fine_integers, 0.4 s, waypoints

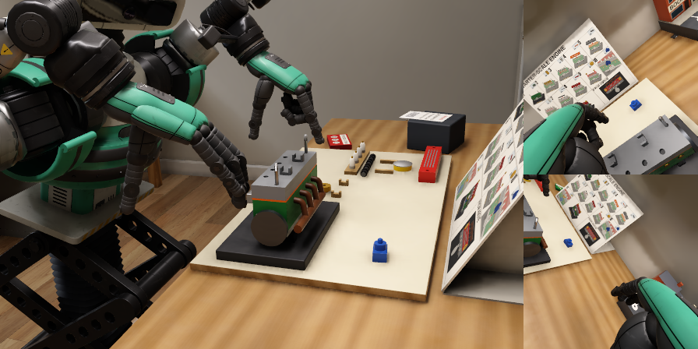R 459 -398 1027, 0 1 -100, 87 50 1, 96, tips 15 -12 123, 21 106 124, 4 106 125, -13 107 122, -28 104 102. L 454 -36 995, -2 1 -100, -100 0 2, 70, tips 15 10 123, 17 -105 124, 6 -45 84, -10 -40 66, -21 -39 59. Base. Camera 759 -907 1256, -35 87 -34, 93 36 -6
45851,-39786,102734,15735,27183,121,9600,1497,-1203,12307,2111,10564,12424,396,10633,12532,-1254,10668,12163,-2815,10436,10223,45445,-3637,99539,22197,-22162,-269,6971,1531,993,12346,1666,-10466,12411,589,-4488,8442,-992,-4016,6567,-2117,-3947,5924,0,0,0

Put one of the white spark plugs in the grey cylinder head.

45861,-39793,102755,15733,27183,120,9600,1492,-1201,12307,2112,10562,12425,393,10631,12533,-1256,10666,12164,-2816,10434,10224,45516,-3562,99702,22230,-22137,-248,6731,1516,468,12495,1568,-10366,12473,591,-4356,7423,-996,-3994,6654,-2088,-3952,5933,-2,-1,-1
